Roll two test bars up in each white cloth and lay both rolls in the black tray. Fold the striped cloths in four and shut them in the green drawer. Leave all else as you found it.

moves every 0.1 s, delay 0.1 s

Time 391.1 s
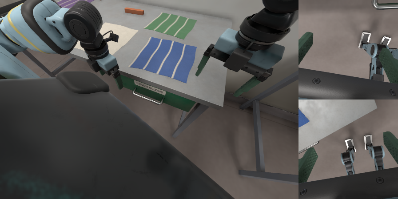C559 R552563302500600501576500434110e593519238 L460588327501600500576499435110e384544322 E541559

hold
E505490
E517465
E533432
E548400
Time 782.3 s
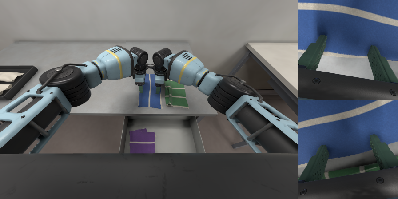C555 R514627360496600500509500600069e564567300 L489628362503600500491500400069e442558302 E500555

R500506500 L500505500
R500505500 L500505500
hold
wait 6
L500505500500500500500
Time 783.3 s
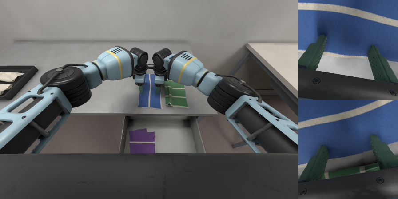C555 R514627361496600501509500600069e564568300 L489628363503600500491500400069e442559303 E500555

hold
L500504500
R500504500500500500492 L500504500500500499490
L500505500500500499490
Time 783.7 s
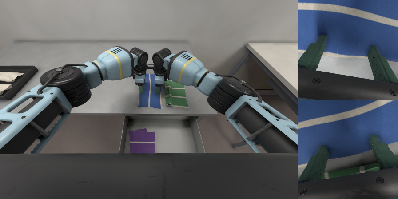C555 R514627361496600501509500600068e564568300 L489628363503600500491501400068e442559303 E500555

R500505500
L500505501500500500504
R500505500500500500493 L500504501500500500495
L500505500500500500490
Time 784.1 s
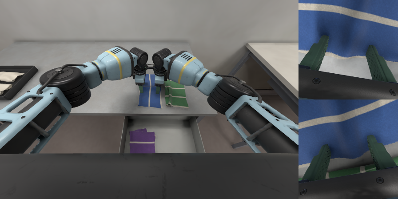C555 R514627360497600501509500600055e564568300 L490628363504600500491501400062e441559303 E500555

hold
hold
R500505501499500500492 L499505500500500500494
hold
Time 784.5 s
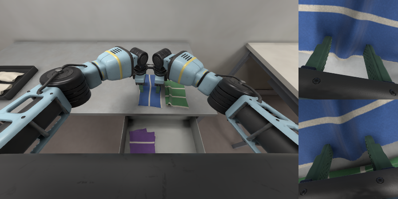C555 R514627360497600501509500600048e564568300 L490628363504600500491501400048e441559303 E500555

R500505500500500500500
R500504500500500500503
R500505500500500500494 L500505501500500500492
R500505501500500500490
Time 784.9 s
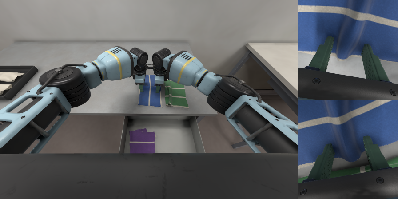C555 R514627360497600501508500600048e564568300 L490628363504600500491501400041e441559303 E500555

hold
R501505500500500500503
R501505500500500500494 L500505500500500500493
R500505501499500500490
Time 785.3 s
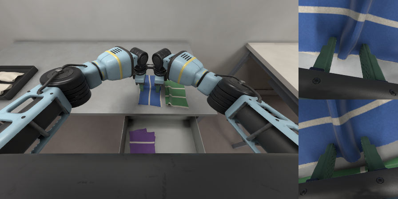C555 R514627360497600501508499600042e564568300 L490628363504600501491501400034e441559303 E500555

hold
R500505500500500500503
R501505500500500501494 L499505500500500500493
hold
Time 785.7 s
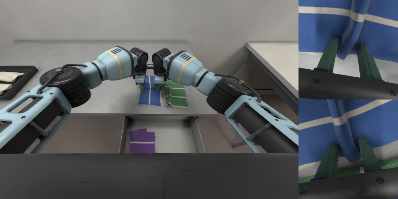C555 R513627360497600501508500600034e563568300 L490628363504600501491501400027e441559303 E500555

hold
hold
R500505500500501500493 L499505501500500500493
hold
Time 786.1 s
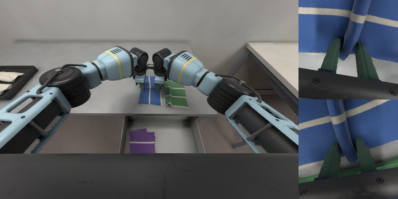C555 R514627361496600501508500600020e564568300 L490628363504600501491501400020e441559303 E500555

L500505500
hold
R500505501500500500492 L499505500499500500492
hold
hold
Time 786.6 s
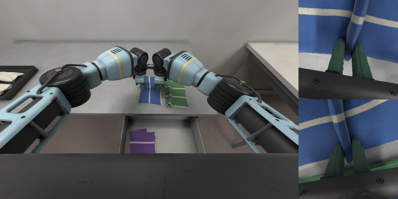C555 R513627361496600501509499600014e564568300 L490628363504600500491501400013e441559303 E500555

hold
R501505500499500500493 L500505500500500500494
R501505500499500500493 L500505500500500500494
hold
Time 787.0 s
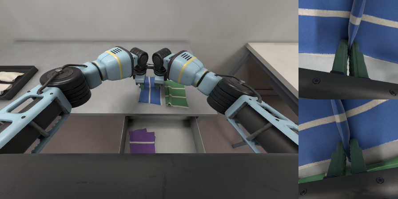C555 R513627361496600501509500600009e564568300 L490628363504600501491501400006e441559303 E500555

hold
R501506500
hold
R501505500
hold
L499505500
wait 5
L499506500
R502506500
L499505500
hold
hold
R502505500
hold
hold
hold
R501506500500500499500
hold
hold
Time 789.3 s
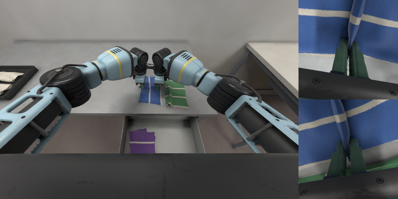C555 R513627361496600501509499600008e564568300 L490628363504600501491501400006e441559303 E500555

R502505500 L499506500
hold
hold
R501506500 L499505500
hold
hold
hold
R502505500
hold
hold
R501506500
hold
hold
R502505500 L499506500
hold
R502506500 L499505500
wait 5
R502505500 L499506500
hold
L499505500
R501506500
hold
hold
R502504500 L499503500
R502502500499500500500 L499501500
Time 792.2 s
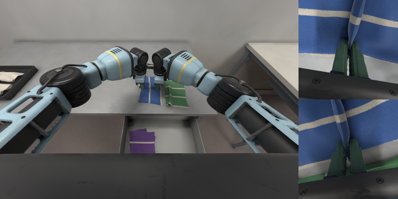C555 R513627361496600501509499600008e564568300 L490628363504600501491501400006e441559303 E500555

R502498500 L499497500499501501500
R501493500 L499491500
R501487500 L499485500500500500495
R501482499499501500500 L499481499500500500500
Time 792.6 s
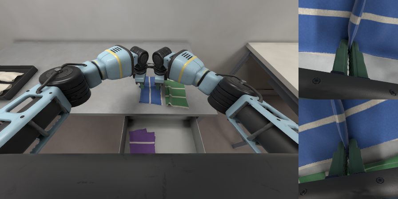C555 R513625360496600500509500600005e564567300 L490626362503600500491500400005e441558302 E500555

R500478498 L499477498
R501474496 L499473496
R501471495 L499470495
R501470495 L499469495
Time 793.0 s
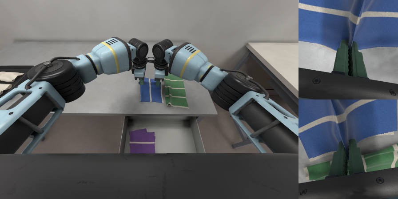C555 R513615359496600500509501600005e566563301 L490616361504600500490500400003e438553303 E500555

R500469494 L499469493499500501500e492481501
R500471491499499499500 L499470490
R501474487499498499500 L499474486500499500500
R501477483500498500500 L499477481500497500500
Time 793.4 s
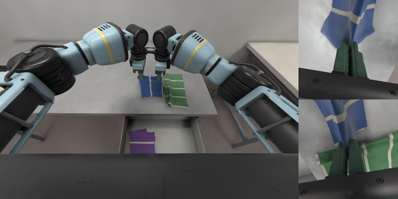C555 R513602356496600500509501600005e569558302 L490603358503600499491500400003e434546304 E500555

R500480479500497500500e514493500 L499480477500496501500
R501483477500496500500e514493500 L499482474499496501500
R501486478499496499500e513492499 L499486475499497500500
R501489481499497499500e512489500 L499489478499497500500
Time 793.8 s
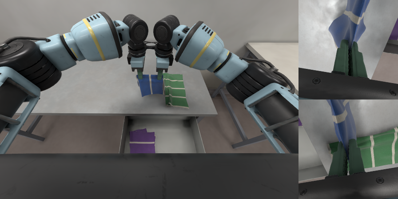C555 R513593348496600500504500600005e575556302 L490594349503600500496500400003e426541303 E500555

R501492486e510489500 L498492484
R501495491499499500500e506492500 L499495490500499500500
Re503495500 L499498496
L499500499
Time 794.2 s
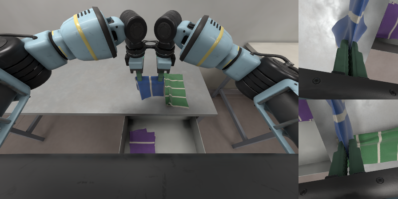C555 R513588341497600500501500600005e579551302 L490589342504600500498500400003e421540303 E500555

hold
hold
hold
B498498500
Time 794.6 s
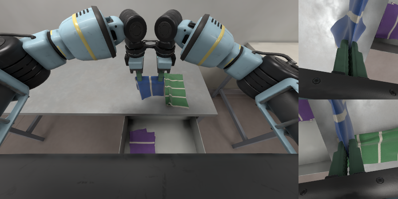C555 R513588341496600499501501600005e579551302 L490589341504600500498500400003e421539303 E500555

B495493500
B491486500
R503500499 B486479499
B482473499
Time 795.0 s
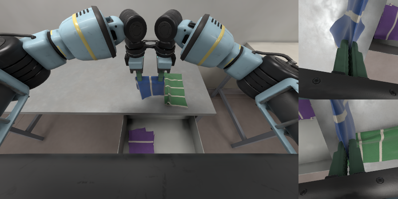C555 R514588341497600499501501600005e580551301 L490589341504600500498500400003e422539302 E500555

B480469499
B479468499
B478467499
B479468499
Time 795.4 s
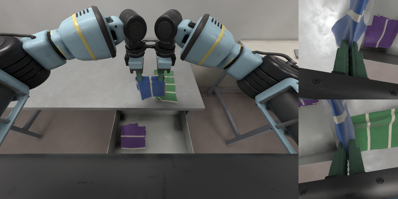C555 R513588341496600499501501600005e579551302 L490589341504600500499500400003e421540303 E500555

B481470499
B483475499
B487480500
B491487500
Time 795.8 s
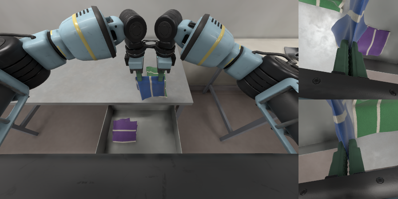C555 R513588341496600499501501600005e579551302 L490589341504600500499500400003e421540303 E500555

B496494500
hold
hold
hold
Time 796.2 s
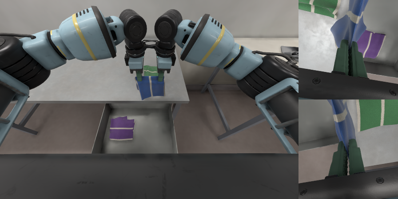C555 R513588341496600499501501600005e579551302 L490589341504600500499500400003e421540303 E500555

R501501500
hold
hold
hold
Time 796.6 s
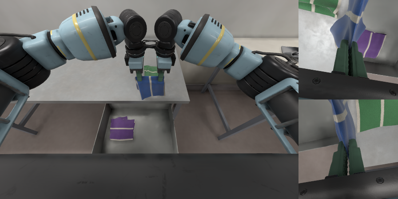C555 R513588341496600499501501600005e579551302 L490589341504600500499500400003e421540303 E500555

R500500500500500500500 L500500500500500500500
R500500498 L500500498
R501500494501500500500 L500500494501500500500
R501501487502500500500 L500501487502500500500
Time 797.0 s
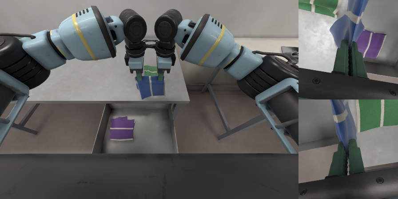C555 R513588341496600499501501600005e579551302 L490589341504600500498500400003e421539302 E500555

R501501479504500500500 L500501479503499500500
R501503474505499499500 L500503473505499500500
R500507472506499499500 L501507471506499501500
R500515475508500500500 L501515475507499501500
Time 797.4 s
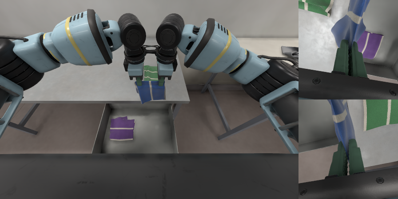C555 R513588333496600505500495600005e584553300 L490589333504600506499506400003e416540301 E500555

R501523481509500500495 L500523482509499500500
R501530488510499500500 L500530488510500499500e491510497
R500534493511499500500 L500534493511500500500
R500535496511500500500 L500535497512500500500
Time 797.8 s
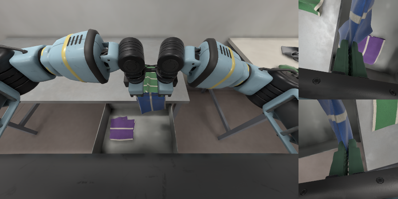C555 R514598324496598519500481598004e590559298 L490599324504598518500518402003e412544300 E500555

R501535498512500500500 L500535499512500500500
R500533500513500500500 L500532500513500500500
R500531501513500500500e503516494 L500531501513500500500
R500530502514500500500e502514495 L500530503513500500500
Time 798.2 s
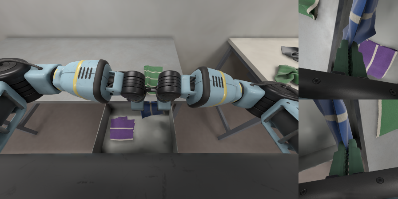C555 R513613323496593536500464593004e592567295 L490614323504593536500536407003e412551300 E500555

R500529503514500500500 L500528504514500500500
R500526504513500500500 L500525504514500500500
R500523505512500500500 L500523504512500500500
R501519505511500500500 L499519505511500500500
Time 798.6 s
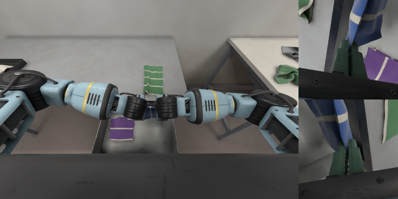C555 R513625325496584554500446584004e592574292 L490626325504584554500554416003e414560299 E500555

R501514504510500500500 L499514505510500500500e505509499
R500510504508500500500 L500509504507500500500
R500506503505500499500 L500506503504500500500
R500503502 L499504502503500500500
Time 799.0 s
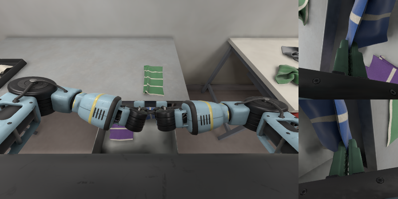C555 R513632327496576565500435576004e592579290 L490632326504576565500565424003e416565298 E500555

R500501500501500500500
hold
R501500500
hold
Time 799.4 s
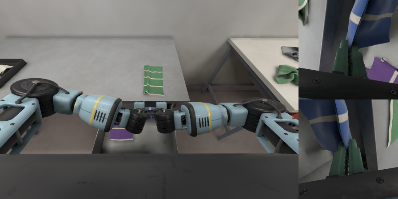C555 R513632327496574567500433574004e592579289 L490633327504574567500567426003e416566298 E500555

hold
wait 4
R501503501501500500500 L500502501501500501500
R501508498 L500506498
R501515480 L500514480
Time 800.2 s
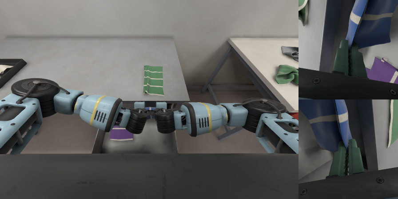C555 R514633327496574567500433574004e592579289 L490634327504574568500568426003e417566298 E500555

R501520462499500499500e498516491 L499520462499499500500
R501525456496500499500e497517490 L499525456496499500500
R501526462494500500500 L499527462494500500500
R501523473494501500500 L499523473494500501500
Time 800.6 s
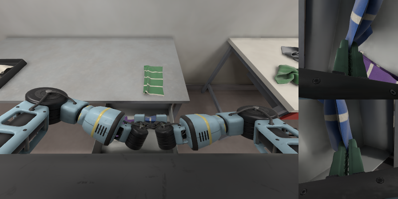C555 R514643312496576564499436576004e591586286 L490643312503576565500565424003e418574296 E500555

R501516484495501500500 L500516484495500501500
R501508492 L500508493
hold
L499500500
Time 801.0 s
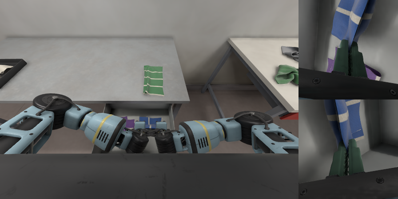C555 R514648306496580560500440580004e591590283 L490649306503580560500560420003e419579293 E500555

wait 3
R501501500 L499501499499500500500
R500503498499500499500 L499502498
R500504496498500499500 L499503497498499500500
R501504496498500500500 L499504496498499500500e501499501
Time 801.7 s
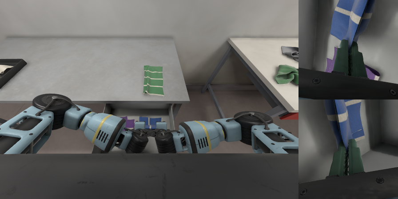C555 R514649305497580559500440580004e591590283 L490650305503580559500559420003e419579293 E500555

R501504496498500500500 L500504496498500500500
R501504495498500500500 L500504495498500500500
R500504495498500500500 L499504495498500500500
R500504496498500499500 L499504495498500500500
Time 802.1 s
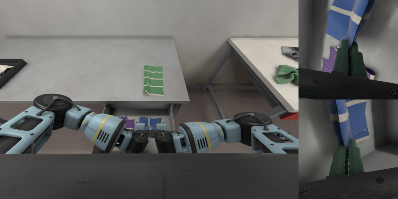C555 R514651303496582557500443582004e591591282 L490651303503582557500557418003e419579293 E500555

R500504496498500499500 L499505495498500500500
R501504496498500500500 L499505496498500500500
R501504495498500500500 L499504496497500500500
R501504495498500500500 L499504495
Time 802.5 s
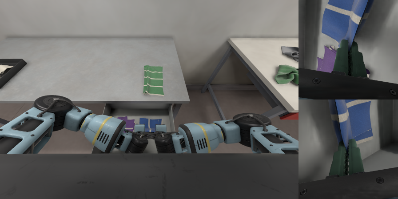C555 R514652302497584554500445584004e591592281 L490653301503584554500554416003e419580293 E500555

R500505495498500500500 L499504495498500500500
R501505496497500499500 L499504495498500500500
R501504496 L499504496498500500500
R501503496498500500500 L499504496498500500500
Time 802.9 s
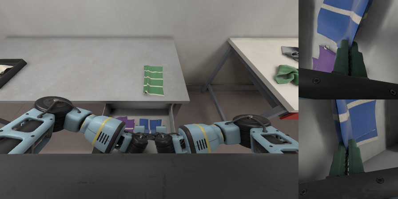C555 R513654299497586552499448586004e591593281 L490655299504586552500552414003e419581292 E500555

hold
R501501499 L499501499
hold
hold
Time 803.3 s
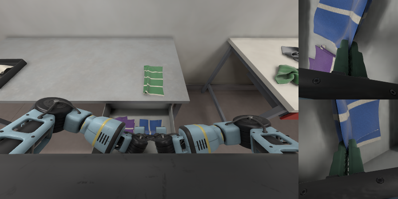C555 R513655298496587550499450587004e591593280 L490656298504586550500550414003e419582292 E500555

R501500501500500499520 L499500500499500501521
hold
hold
hold
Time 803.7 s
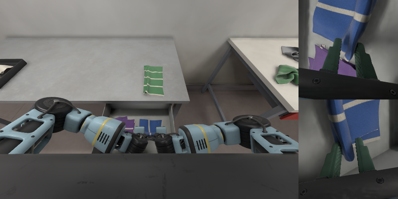C555 R514655298497587550499450587024e591593280 L490656298503587549500549413024e419582292 E500555

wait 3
R499499498 L501499499
R499498495 L501498496
R500495492500501501500e500499501 L501495492
R500492490 L501492490
